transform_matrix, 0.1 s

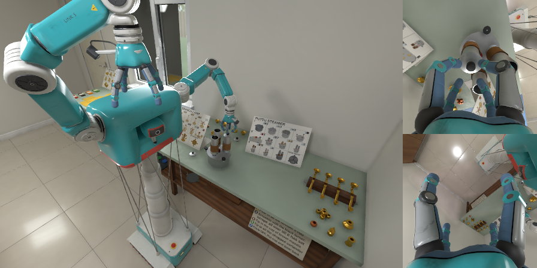R 365 -209 787, 0 0 -100, 0 100 0, 126, tips 0 -73 123, 72 0 123, 0 72 123, -72 0 123. L 266 482 293, 1 1 -100, 31 -95 0, 43, tips 0 28 123, 28 0 123, 0 -28 123, -28 0 123. Base. Camera 784 -481 970, -51 66 -55, 79 61 0
right matrix: -1.000 0.001 -0.002 0.365 0.001 1.000 0.001 -0.209 0.002 0.001 -1.000 0.787; gripper: 0.126; thumb: 0.000 -0.073 0.123; index: 0.072 0.000 0.123; middle: 0.000 0.072 0.123; ring: -0.072 0.000 0.123
left matrix: 0.950 0.313 0.008 0.266 0.313 -0.950 0.006 0.482 0.009 -0.003 -1.000 0.293; gripper: 0.043; thumb: 0.000 0.028 0.123; index: 0.028 0.000 0.123; middle: 0.000 -0.028 0.123; ring: -0.028 0.000 0.123
base: 0.000 0.000 0.000

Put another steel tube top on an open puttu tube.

right matrix: -1.000 0.001 -0.001 0.364 0.001 1.000 0.002 -0.209 0.001 0.002 -1.000 0.787
left matrix: 0.950 0.312 0.006 0.263 0.312 -0.950 0.005 0.500 0.007 -0.003 -1.000 0.314; gripper: 0.044
